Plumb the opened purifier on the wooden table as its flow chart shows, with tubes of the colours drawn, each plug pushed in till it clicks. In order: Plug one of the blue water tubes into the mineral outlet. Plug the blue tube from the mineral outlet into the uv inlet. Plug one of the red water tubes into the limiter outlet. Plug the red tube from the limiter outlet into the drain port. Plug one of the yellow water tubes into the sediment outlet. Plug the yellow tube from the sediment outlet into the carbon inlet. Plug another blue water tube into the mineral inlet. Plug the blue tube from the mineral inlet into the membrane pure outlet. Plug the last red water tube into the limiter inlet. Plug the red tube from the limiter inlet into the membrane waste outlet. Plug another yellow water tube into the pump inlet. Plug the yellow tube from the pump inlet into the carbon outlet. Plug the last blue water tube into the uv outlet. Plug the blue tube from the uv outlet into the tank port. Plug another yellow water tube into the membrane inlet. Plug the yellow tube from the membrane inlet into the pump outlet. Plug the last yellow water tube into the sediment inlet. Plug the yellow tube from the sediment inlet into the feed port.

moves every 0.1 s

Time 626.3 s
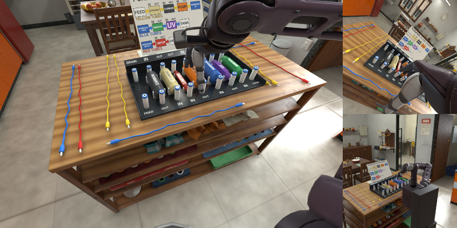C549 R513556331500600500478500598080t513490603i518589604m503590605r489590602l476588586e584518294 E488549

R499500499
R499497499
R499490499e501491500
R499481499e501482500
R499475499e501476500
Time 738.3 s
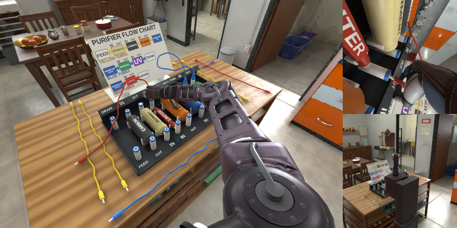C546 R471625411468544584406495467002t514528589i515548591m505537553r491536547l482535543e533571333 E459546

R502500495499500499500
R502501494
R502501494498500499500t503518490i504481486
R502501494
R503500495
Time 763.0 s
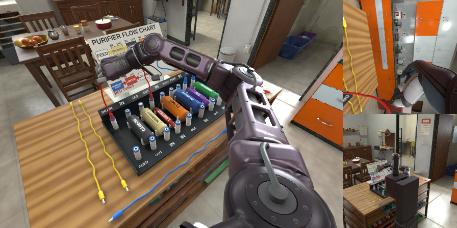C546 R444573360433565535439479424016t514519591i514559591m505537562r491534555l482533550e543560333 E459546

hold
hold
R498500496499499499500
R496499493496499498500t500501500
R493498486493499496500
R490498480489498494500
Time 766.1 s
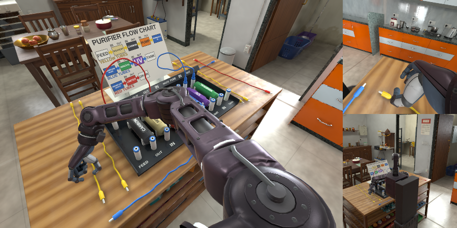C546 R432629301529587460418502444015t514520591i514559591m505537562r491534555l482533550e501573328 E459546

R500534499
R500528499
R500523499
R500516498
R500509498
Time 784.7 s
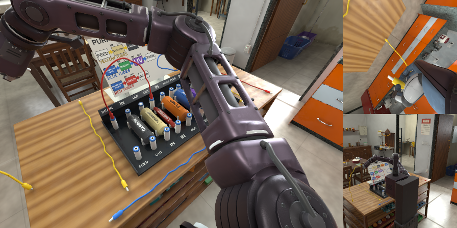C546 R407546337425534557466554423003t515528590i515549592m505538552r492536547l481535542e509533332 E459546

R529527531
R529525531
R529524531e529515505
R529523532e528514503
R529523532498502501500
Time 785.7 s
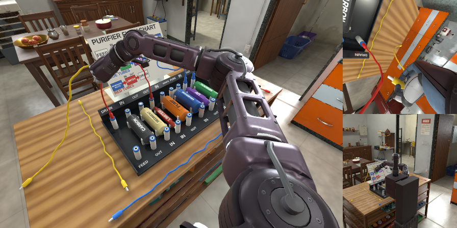C546 R437573372430536562453542423003t515528590i515549592m505538552r492536547l481535542e536553335 E459546

R524530528489513508500e518516496
R523533527489512509500
R522535526489512509500
R521537525489512508500
R519539523489512509500
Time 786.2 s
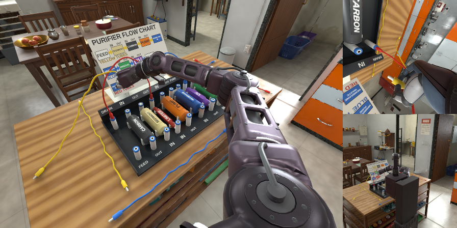C546 R449591387439540569432518429003t515528590i515549592m505538552r492536547l481535542e542564333 E459546

R516541520490511509500
R514541518490510509500
R511540515491509508500
R508537512493507506500e487532491
R506532509496505504500e485528491
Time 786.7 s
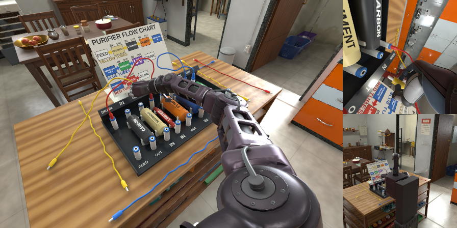C546 R456612397445543571420495441003t515528590i515549592m505538552r492536547l481535542e538580329 E459546

R505525505498503503500e487521493
R503517503499502501500e489514495
R502511501
R501506500
R500502499
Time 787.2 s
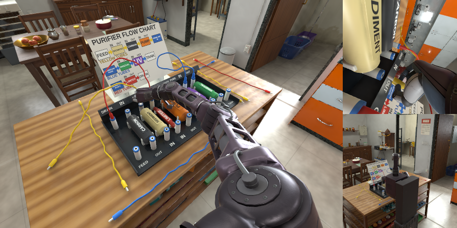C546 R458621399446544572418492443003t515528590i515549592m505538552r492536547l481535542e534587327 E459546

hold
hold
hold
hold
hold
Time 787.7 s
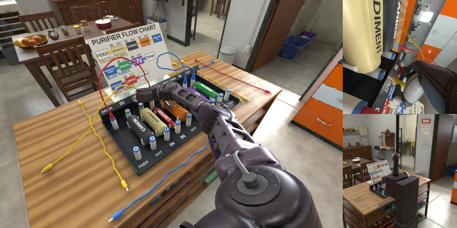C546 R458622399446544572418492443003t515528590i515549592m505538552r492536547l481535542e533587327 E459546

R500498499
hold
R500498499
hold
hold
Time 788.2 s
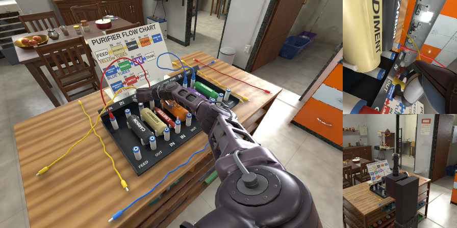C546 R458621399446544572418492443003t515528590i515549592m505538552r492536547l481535542e534587327 E459546

hold
hold
hold
hold
hold
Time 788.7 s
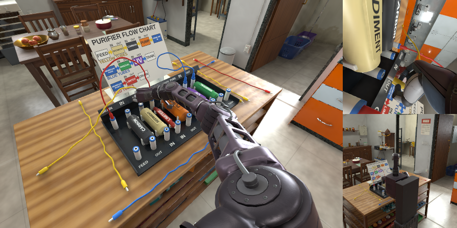C546 R458621399446544572418492443003t515528590i515549592m505538552r492536547l481535542e534587327 E459546

hold
hold
R500503499
R500506499
R500507498
R500505498
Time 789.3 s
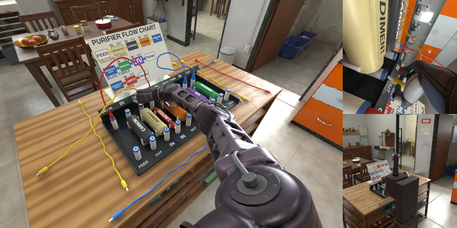C546 R458624399446544572418492443003t515528590i515549592m505538552r492536547l481535542e532588326 E459546

R499503499
R499501500
R499501501
R498501501
R499501500
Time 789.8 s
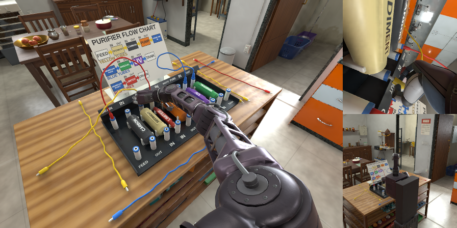C546 R458625400446544572418492443003t515528590i515549592m505538552r492536547l481535542e530588327 E459546

R499501499
R500501497500500499500
R501500495
R502501494500500498500
R502501494500500497500
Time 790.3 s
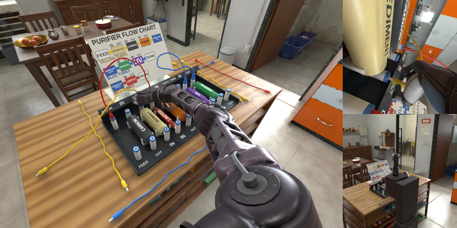C546 R458625399447545572418493443003t515528590i515549592m505538552r492536547l481535542e532589326 E459546

R502501495
R502501495499500498500
R502501496
hold
hold
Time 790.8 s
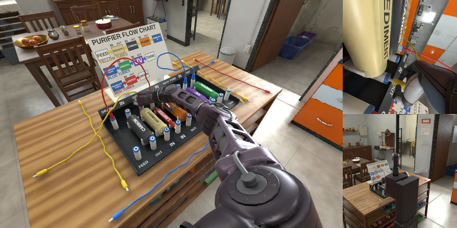C546 R459626398448547572418495443003t514528590i515549592m505538552r492536547l481535542e534588326 E459546

hold
hold
R501502498
R501504498
R501506498
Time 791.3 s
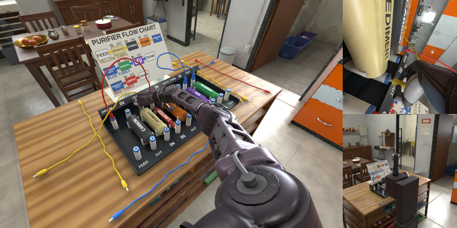C546 R459626398448547572418495443003t514528590i515548591m505538552r492536547l481535542e534588326 E459546

R502507498
R502507499
R501508500
R501509501
R501510501
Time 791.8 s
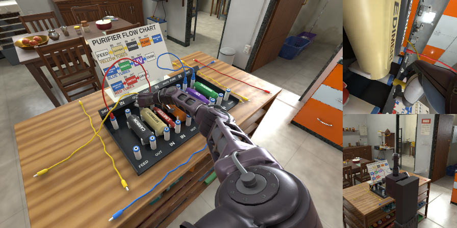C546 R459628398448546572418495443003t513528590i515549592m505538552r492536547l481535542e532589327 E459546

R501510501
R501508501
R501507500
hold
R501508500
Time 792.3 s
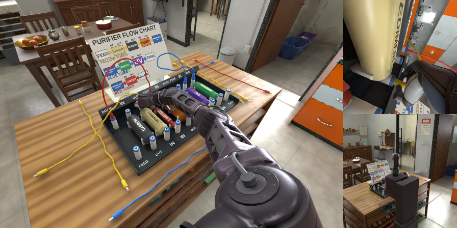C546 R459629398448546572418495443003t513528590i515549592m505538552r492536547l481535542e531590327 E459546

hold
hold
R500504500
R500500499
R500498499
R499497499t504514493i504484489
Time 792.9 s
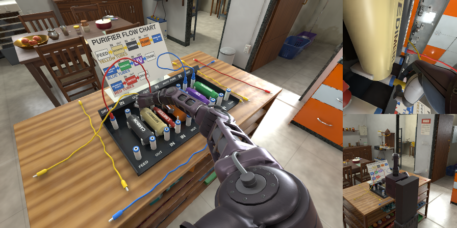C546 R459629397448547571418495443003t513528590i515549592m505538552r492536547l481535542e533590326 E459546

Rt501505498i501494497
Rt499499500i500501500
Rt499497500i500503500
R500498499t499495500i500505500
Rt499491500i498511499m500499504r500500503l500499503
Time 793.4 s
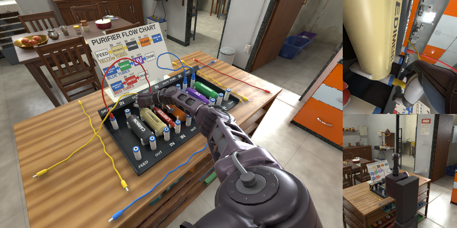C546 R459628397448547572418495443009t513524590i515553592m505538553r492536547l481535542e533589326 E459546

Rt500493501m500500505r500499503
Rt501497500i499505500m500500506r500497504l501498505
Rm500500505r500499505l501499502
Rm500500504r500499504
R500500498m500499503l500500501
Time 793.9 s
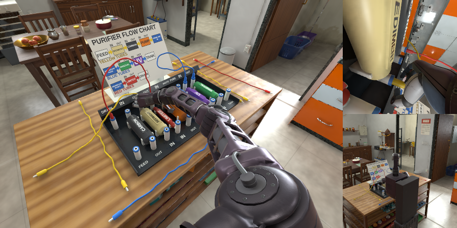C546 R459628397448547572418495443016t514519590i514560592m505537560r492534554l482533547e533589326 E459546

R502498496m500500502r500500502
R504496492
R508493486m500500501l500500501
R512489482l500500501e532493497
R513483481l500500501e534487498
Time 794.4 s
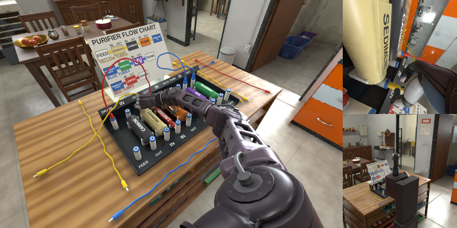C546 R463625392449547572417496444016t514519590i514560592m505537562r492534555l482533548e542588325 E459546

R512477481499500500500l501500502
R508467485496501500500
R506456489494503500500
R504449492494503500500
R504448493494503500500
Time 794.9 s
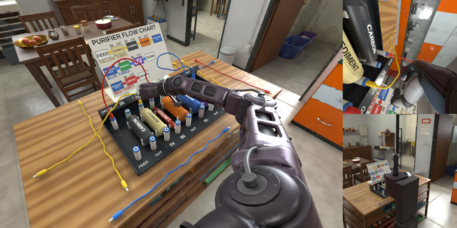C546 R467605386451552570415492447016t514519590i514560592m505537562r492534555l483533550e556575326 E459546

R503447493493503500500e512466504
R503446493492503500500e511467502
R503447492493503500500
R503447492493503500500
R503449493493503500500
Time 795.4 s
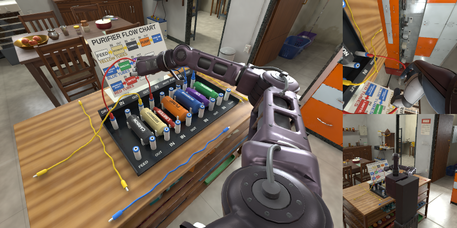C546 R469578383456561566412486454016t514519590i514560592m505537562r492534555l483533550e561559327 E459546

R503452494493503500500
R502463495495503500500
R501476496497502500500
R500488497
hold
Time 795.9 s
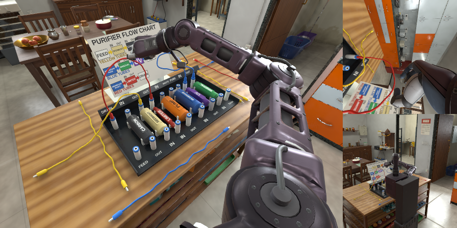C546 R470564381458565563411483458016t514519590i514560592m505537562r492534555l483533550e561554328 E459546

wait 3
R499500499
R498501499
hold
R499500498
hold
hold
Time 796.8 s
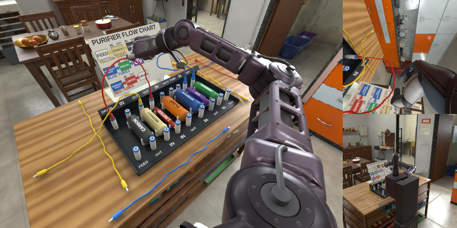C546 R470565381458565563411483458016t514519590i514560592m505537562r492534555l483533550e560555328 E459546

B500500501
B500503510
B500508527
R498499498500500500500 B500514545
B501518557
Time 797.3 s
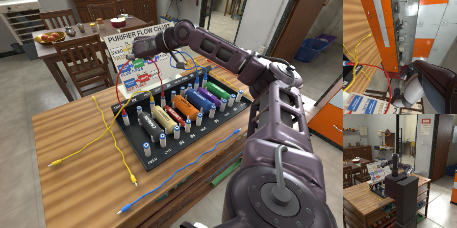C546 R470565381457565563411482458016t514519590i514560592m505537562r492534555l483533550e563555327 E459546

B501519561
R498500499 B500517556
B500514545
B500508526
hold
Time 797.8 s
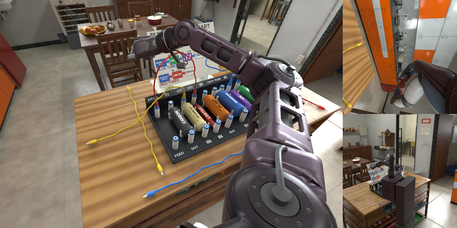C546 R470565381458565563411483458016t514519590i514560592m505537562r492534555l483533550e562555328 E459546

hold
hold
hold
hold
hold
